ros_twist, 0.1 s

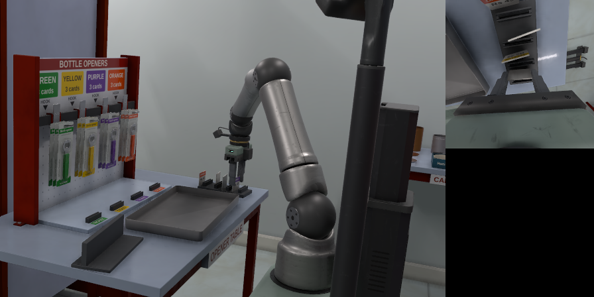R 370 -443 829, 0 0 -100, -14 -99 0, 49. Base. Camera -155 1239 1279, 32 -93 -19, -94 -34 7

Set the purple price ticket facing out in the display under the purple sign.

twist: {linear: {x: 0.000, y: 0.001, z: 0.030}, angular: {x: 0.00, y: 0.00, z: 0.00}}
gripper: {position: 0.039}
cmd_vel: {linear: {x: 0.000, y: 0.000}, angular: {z: 0.00}}
